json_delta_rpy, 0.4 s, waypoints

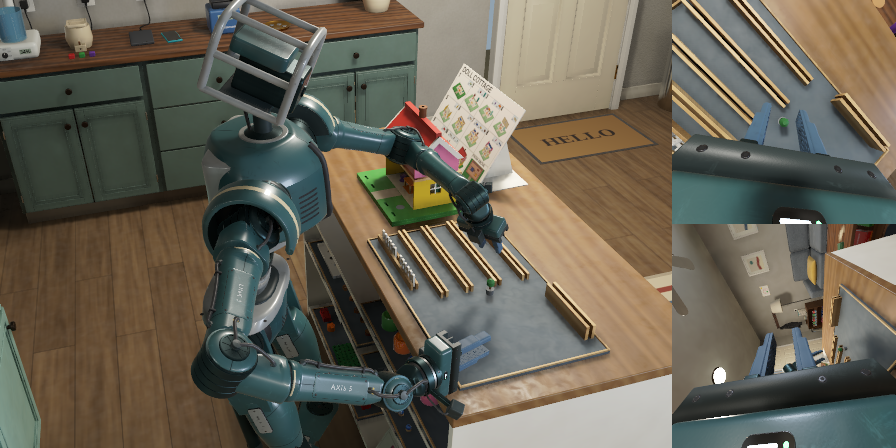R 489 -287 275, 74 68 -1, -1 0 -100, 24. L 521 240 143, 27 40 -88, 87 -49 5, 36. Base. Camera 415 -1360 1213, -15 83 -54, 99 16 -2

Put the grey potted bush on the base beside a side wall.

{"right": {"position": {"x": -0.2, "y": 0.1, "z": -0.5}}, "left": {"position": {"x": 8.9, "y": -23.4, "z": -63.7}, "rotation": {"roll": 2.4, "pitch": 2.1, "yaw": -4.0}}, "base": {"forward": 0.0, "left": 0.2, "turn_left": 0.0}}
